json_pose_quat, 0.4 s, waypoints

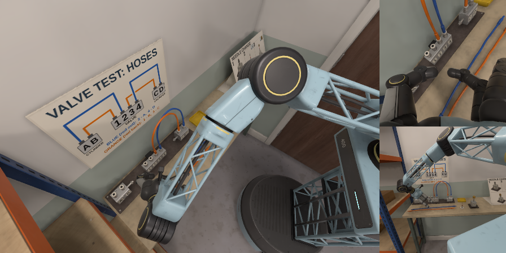R 823 210 117, 38 -61 -69, -92 -25 -29, 19, tips 0 -22 157, 30 123 159, 0 20 160, -30 125 157. Camera 624 401 831, 16 -55 -82, -96 -30 1
{"arm": {"position": [0.823, 0.210, 0.117], "rotation": [0.118, 0.697, -0.600, 0.375], "gripper": 0.019, "thumb": [0.000, -0.022, 0.157], "index": [0.030, 0.123, 0.159], "middle": [0.000, 0.020, 0.160], "ring": [-0.030, 0.125, 0.157]}}

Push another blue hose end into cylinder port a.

{"arm": {"position": [0.819, 0.271, 0.105], "rotation": [0.050, 0.685, -0.711, 0.154], "index": [0.030, 0.125, 0.156], "middle": [0.000, 0.021, 0.160], "ring": [-0.030, 0.124, 0.157]}}
